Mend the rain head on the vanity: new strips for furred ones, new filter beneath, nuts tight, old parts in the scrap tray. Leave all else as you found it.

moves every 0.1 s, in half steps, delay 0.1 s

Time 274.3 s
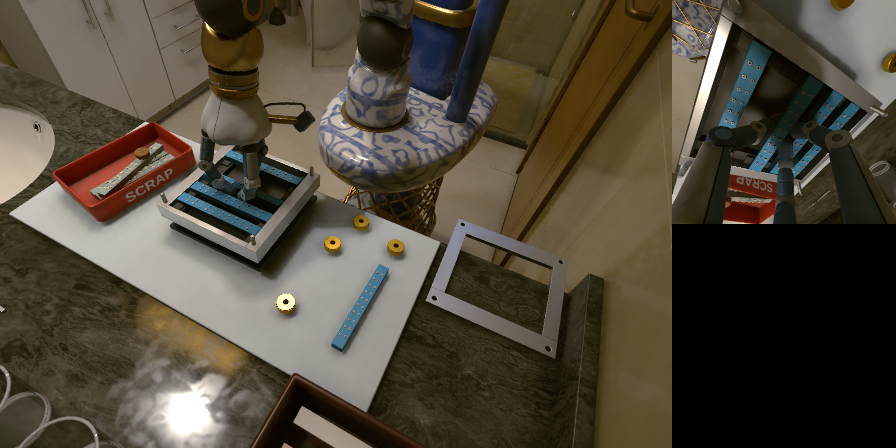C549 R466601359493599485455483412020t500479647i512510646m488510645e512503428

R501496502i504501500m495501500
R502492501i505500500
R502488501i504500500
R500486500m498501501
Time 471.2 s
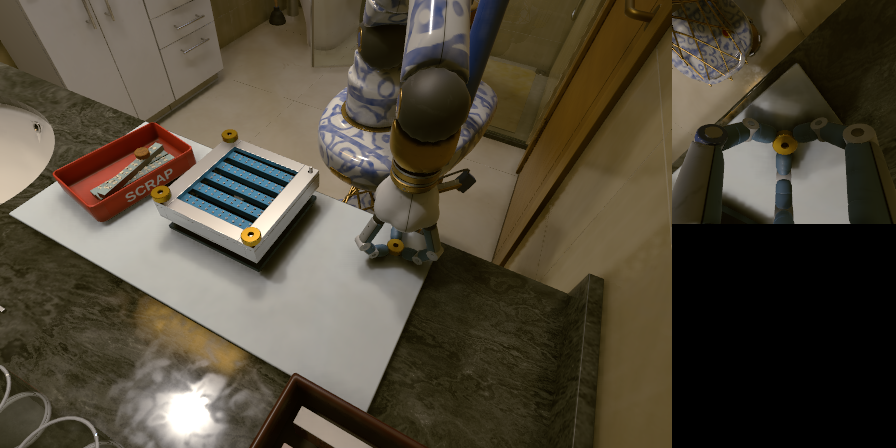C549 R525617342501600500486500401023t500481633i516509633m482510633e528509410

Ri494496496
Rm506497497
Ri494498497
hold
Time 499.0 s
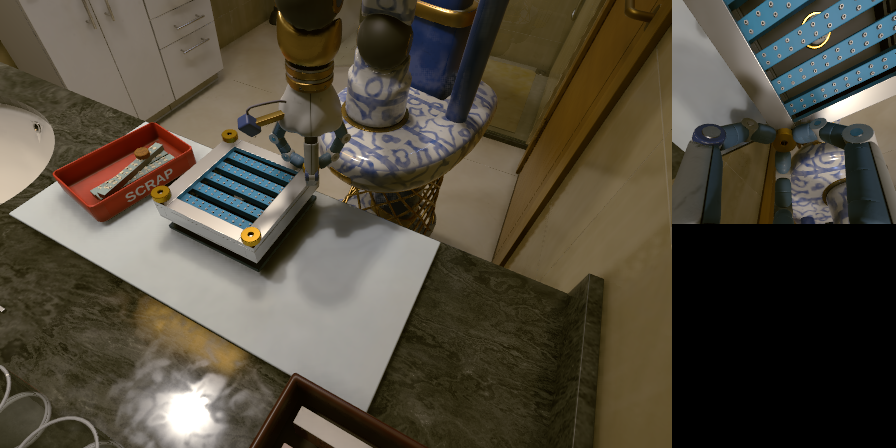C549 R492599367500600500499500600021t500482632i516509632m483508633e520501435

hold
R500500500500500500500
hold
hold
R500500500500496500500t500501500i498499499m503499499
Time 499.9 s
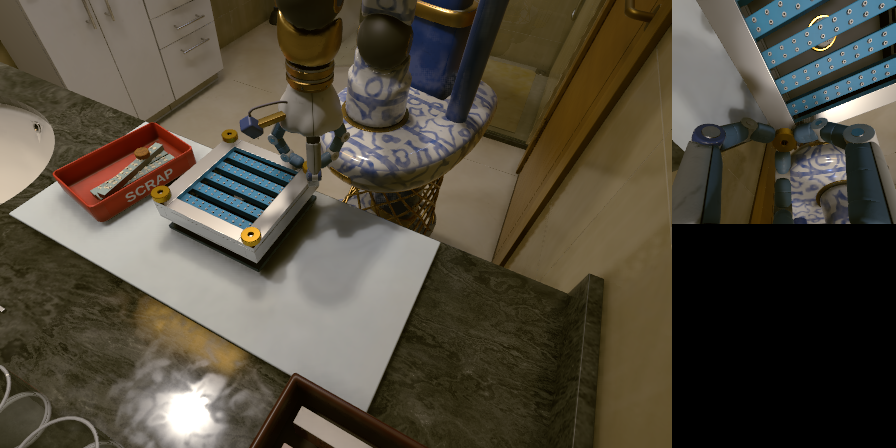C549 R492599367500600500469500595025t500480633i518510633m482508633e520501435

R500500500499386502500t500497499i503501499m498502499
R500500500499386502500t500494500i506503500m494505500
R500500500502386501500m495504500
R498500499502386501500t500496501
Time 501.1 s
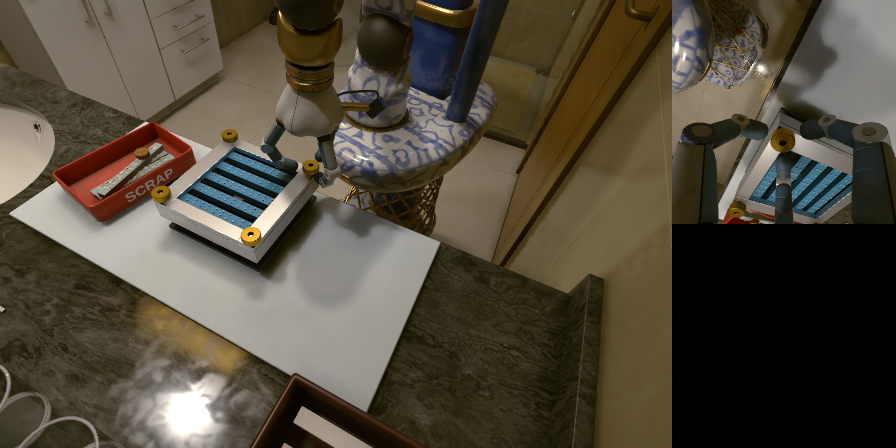C549 R492599367500600500460500408039t500473632i524514633m476513633e519501435

R500500500502386501500
R500500500501386502500
R500500500499388502500
R499498502500388500500
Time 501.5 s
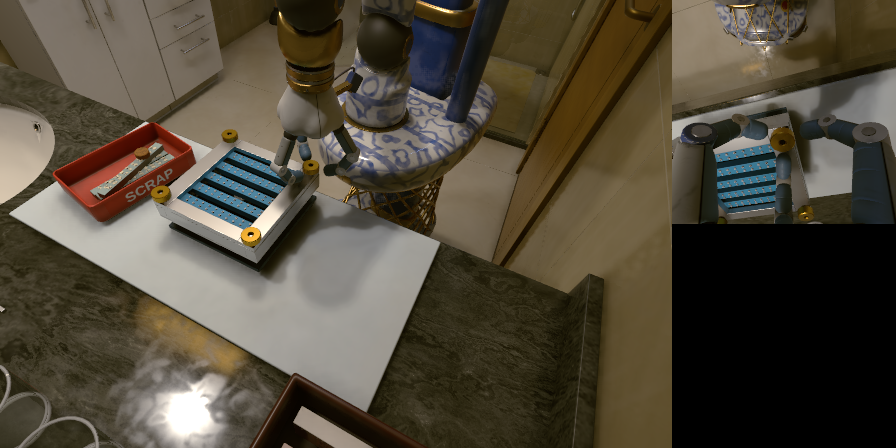C549 R492600367500600500541500409039t500473632i524514633m476513633e519501435

R500498500502386501500
R501500498502386501500
R500500500500386500500
R500500500500386500500
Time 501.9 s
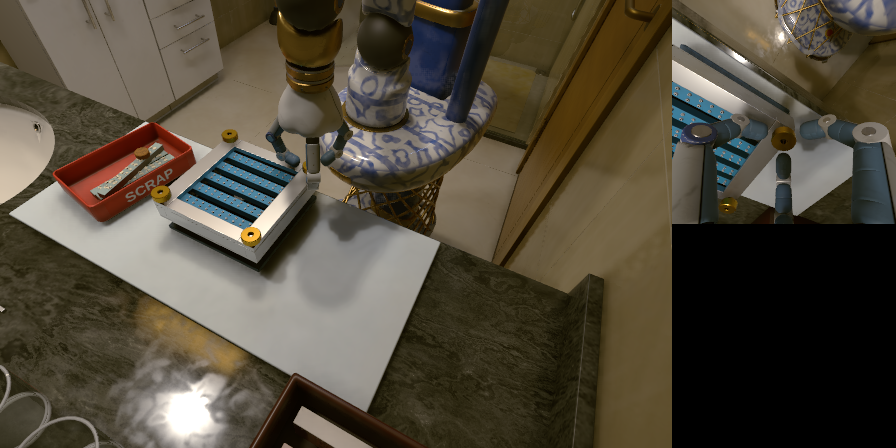C549 R492599367500600500595500469039t500473632i524514633m476513633e518501435

R500500500499386502500
R500500500499386502500
R500500500500394500500
R500500500500434500500
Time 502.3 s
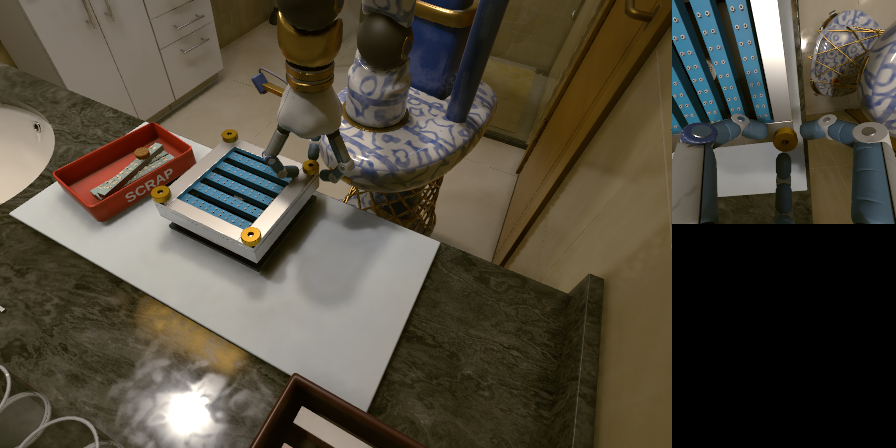C549 R492599367500600500582500557039t500473632i524514633m476513633e518501435

R500500500500476500500
hold
hold
Rt500503500i497499500m503499500
Rt500505500i495498500m505498500
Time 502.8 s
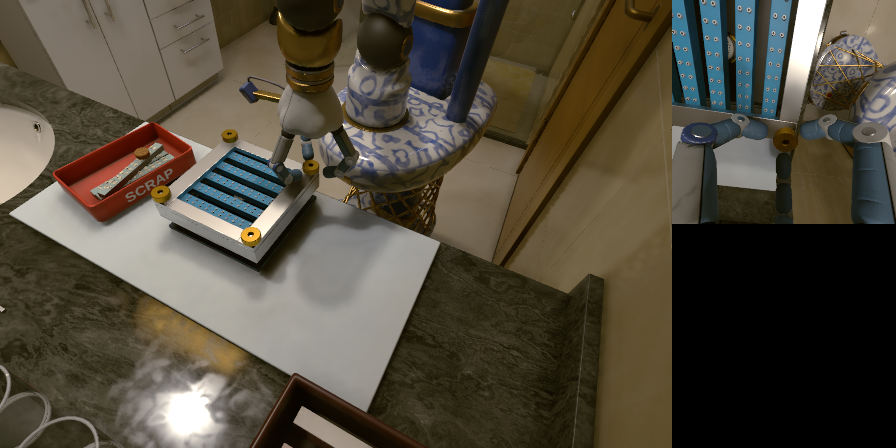C549 R492600367500600500575500566039t500473632i524514633m476513633e518501435

Rt500505500i495497500
Ri496497500m505497500
Rt500503501i496497500m505497500
Rt500503500i500500499m505497499
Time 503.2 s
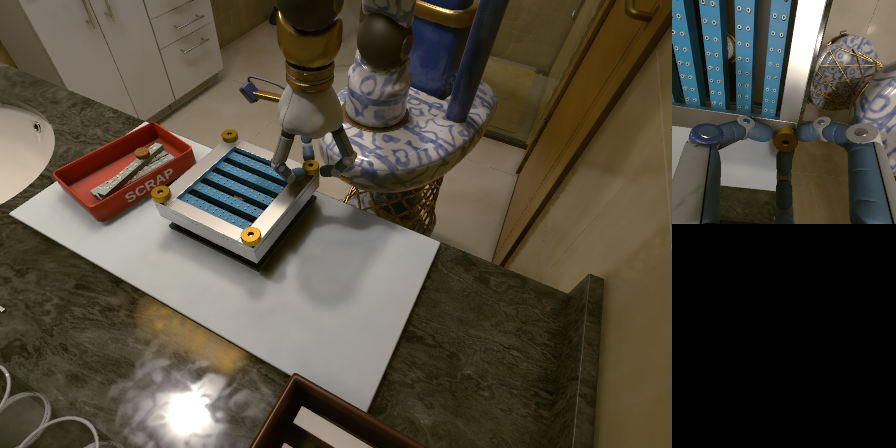C549 R492600367500600500575500566027t500478633i519511633m482511633e518501435

Rt500504500m505497500
Rt500504500m501500500
Rt500499500i499499500m501499499
Rt500502497i493496497m506496495
Rt500506495i489494494m511494492
Ri491495495m509495494
R498498499500506500500t500505497
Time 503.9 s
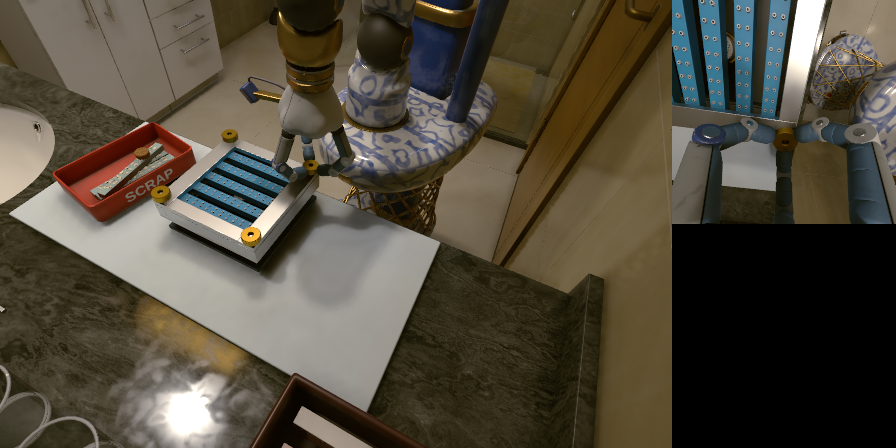C549 R492600367500600500575500566021t500481632i517510632m486508632e518501435

R498498499500546500500
R498498499500588500500m509495494
R499498502500610500500t500506497i490495494m510494493
R499498502500614500500t500507496i488494493m511493492
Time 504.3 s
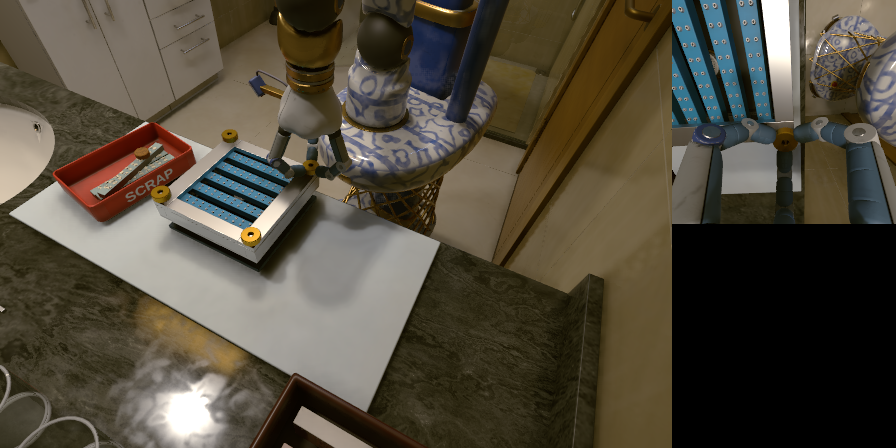C549 R492600367500600500596500529021t500482632i518510632m486509632e518501435

R500498500500616500500m512492492
R500498500498616499500
R502498501498614499500
R502498501498614499500
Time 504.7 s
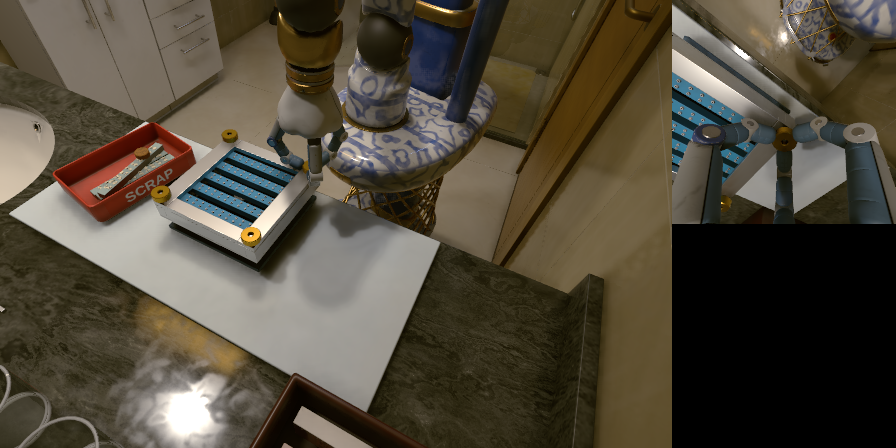C549 R492600367499600500590501456020t500482632i518509632m486508632e519501435

R502498501500614500500
R502498501501616498500
R502498501499616498500
R502498501498614499500
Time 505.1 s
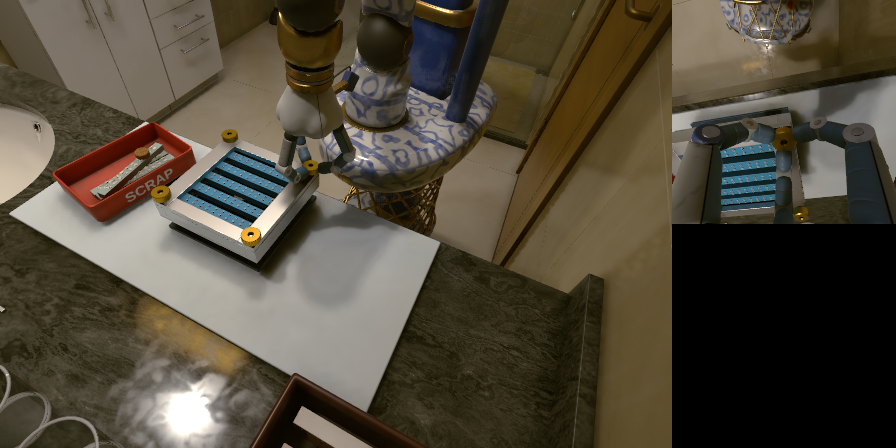C549 R491600367500600500517500401020t500481632i517508632m486508632e519501435

R502498499500614500500
R502498499500614500500
R502498499498614499500
R502498499498614499500
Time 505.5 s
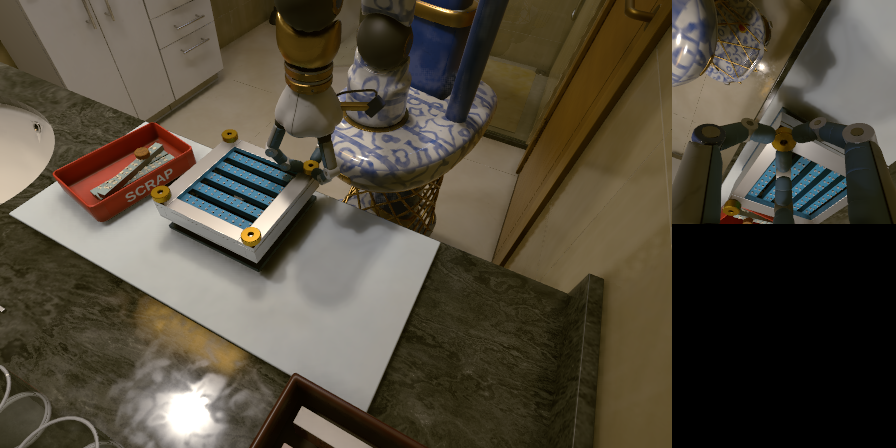C549 R491600367500600501438500422020t500481632i517509632m486508633e519501435

R503498497498616499500
R503498497500616500500
R503498497500614500500
R501498496498614499500i489496493m512492491
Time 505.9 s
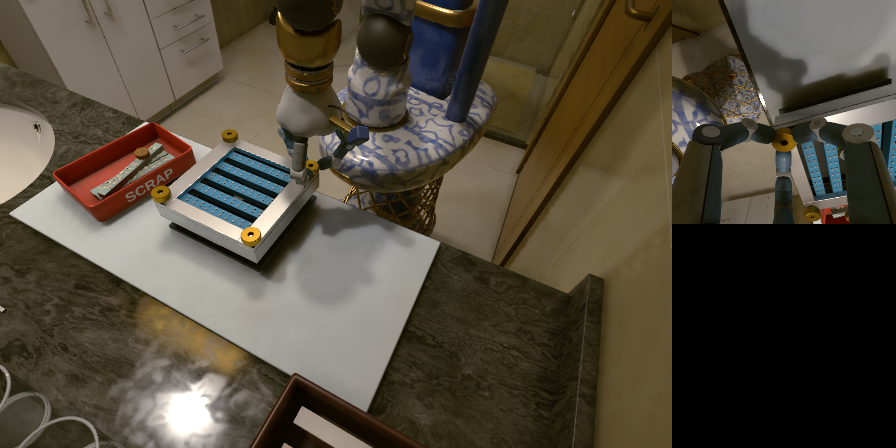C549 R492600367500600501401500484020t500481632i517509632m486508633e519501435

R501498496498614501500
R501496496499616502500
R501496498500616500500
R501498498498614499500
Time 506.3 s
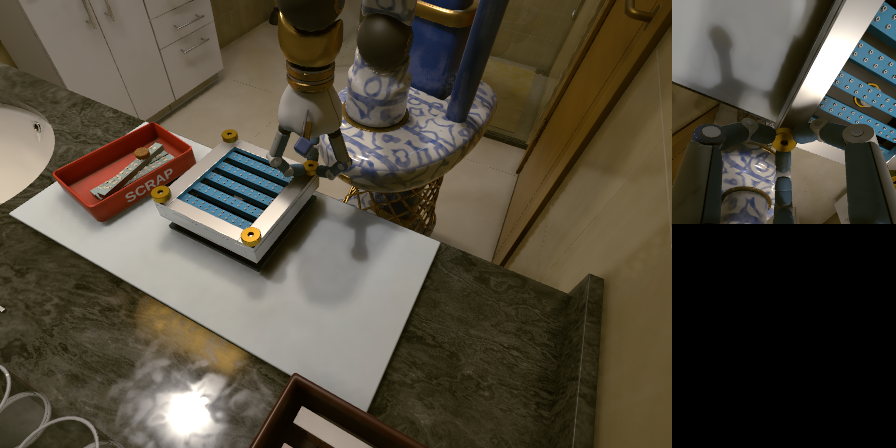C549 R492600367500600501430499571020t500482632i516509632m485508633e520501435

R499498498498614499500
R499496498498608499500
R499496498500568500500
R498498499500526500500
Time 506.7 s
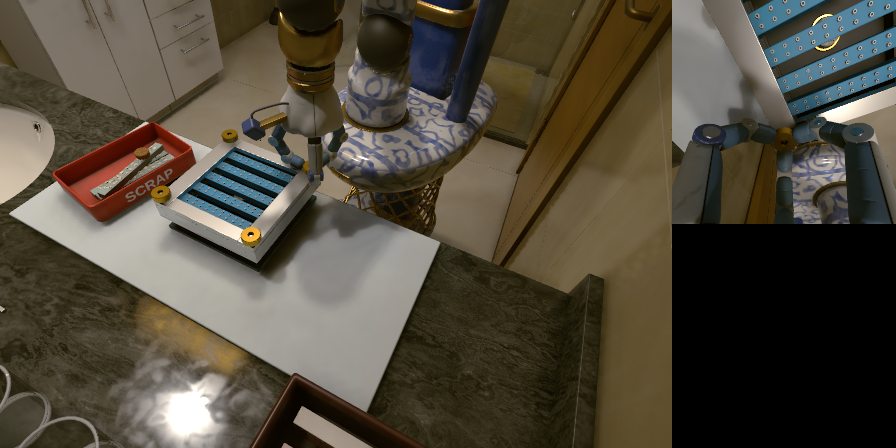C549 R492600367500600500500500600020t500482632i518508632m486509633e520501435

hold
Ri487499493m510489490
Rt500505497i490498495m508492493
Rt500502499i496500498m503497498
R498496499t500499500i501500500m499500500
Rt500499500i501501500m499500500
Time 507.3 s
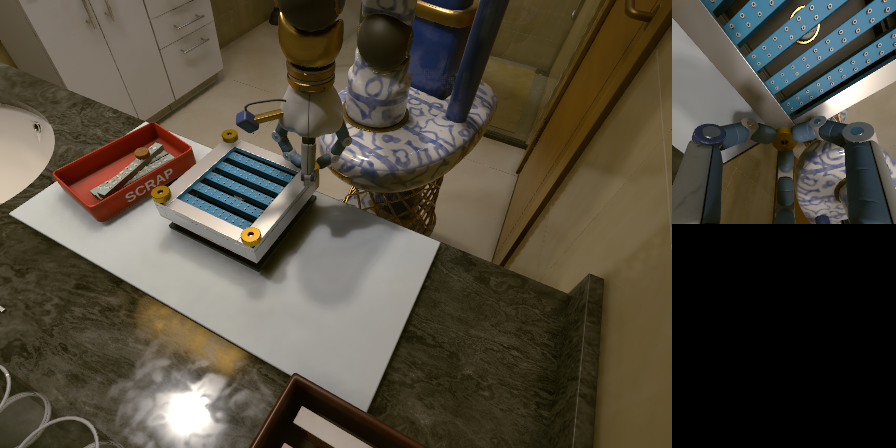C549 R492600367500600500505500600021t500481632i518507632m486511633e520501435

R498498499t500498500i502501500m499500500
Rt500498500i502501500m498500500
Rt500494500i504503500m494503499
Rt500489500i508507500m487506498
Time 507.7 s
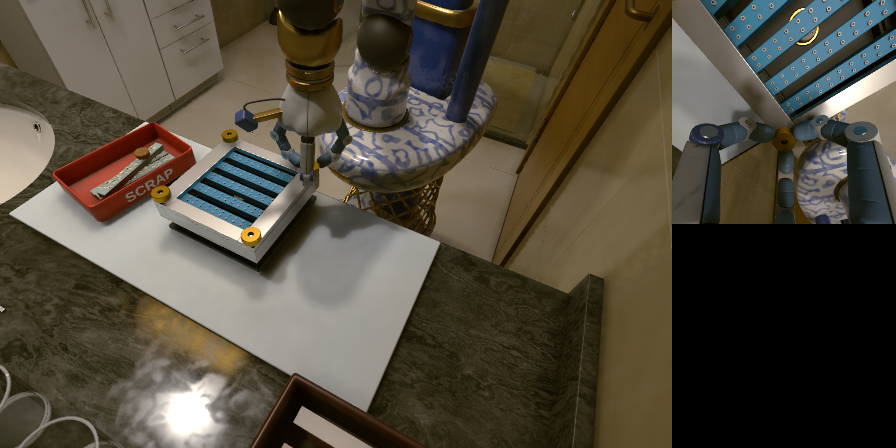C549 R492599367500600500505500600027t500479632i520509632m484512634e520501435

Rt500487505i512509508m484507505
Rt500486511i515510514m484508512
Rt500488512i510507511m489505512
Ri509506508
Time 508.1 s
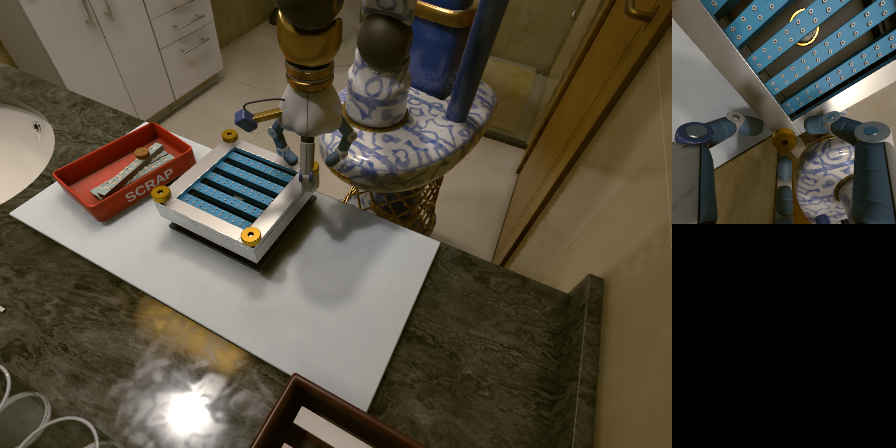C549 R492599367500600500505500600059t500462641i530516640m466521641e520501435

Ri510507506
Ri512509506
Ri514510505
Ri516511505
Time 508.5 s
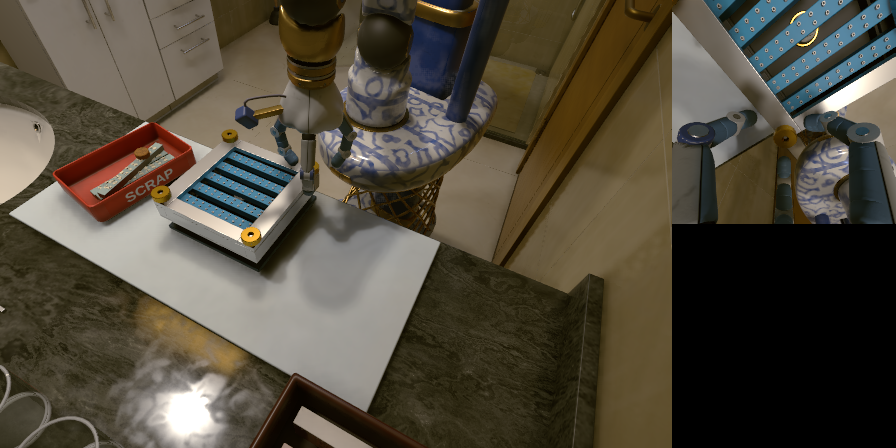C549 R492598367499600500505500600064t500457646i530516643m462522646e520501435

R499506502i517512505
R499484504i519513505
R499456504i518512504
R502420509i505503500
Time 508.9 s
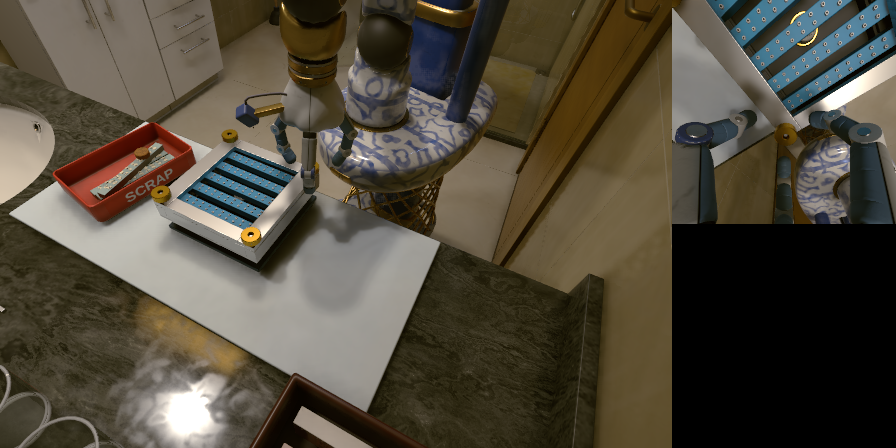C549 R492595367499600501505499600076t500457646i544526648m462522646e521501437

R508396521i493495498
R517400541500500500500i490493498
R523416557i493495498
R523434557
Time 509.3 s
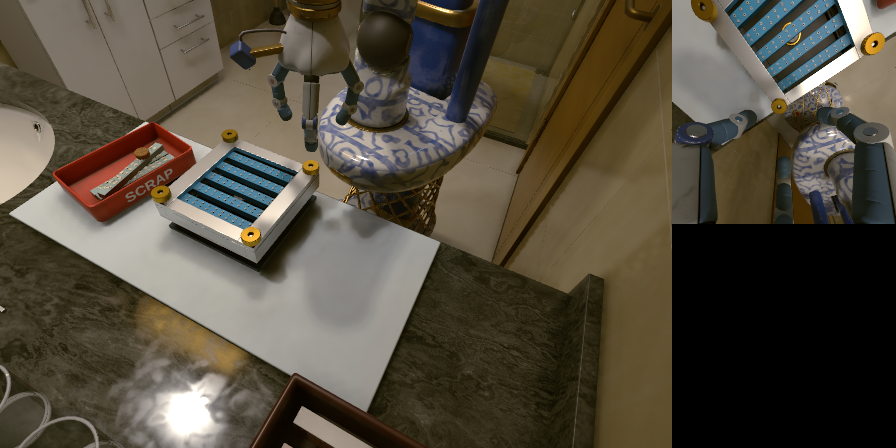C549 R494576373499600499505501600072t500457646i540523646m462522646e526500450

R520450546
R511472524
R505490510
hold
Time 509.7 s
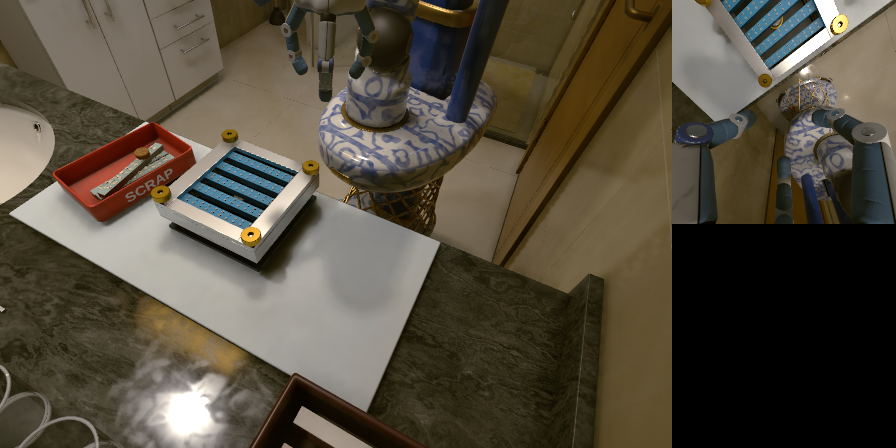C549 R498567381499600499505501600071t500457646i538522646m462522646e529500456

hold
hold
hold
hold
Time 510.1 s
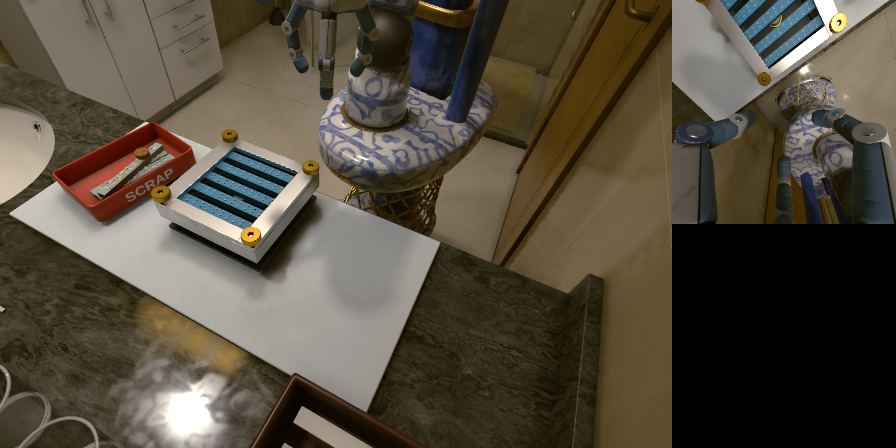C549 R498567381500600500505500600071t500457646i538522646m462522646e529500456

hold
hold
hold
hold
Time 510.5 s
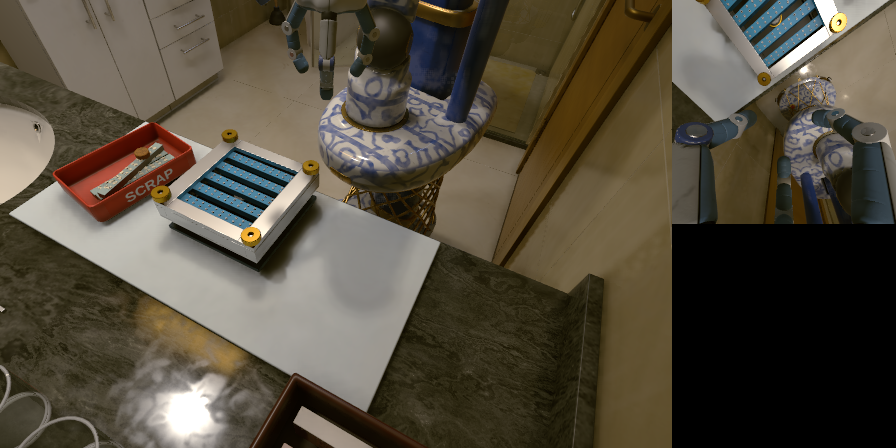C549 R498567381500600500505500600071t500457646i538522646m462522646e529500456

done
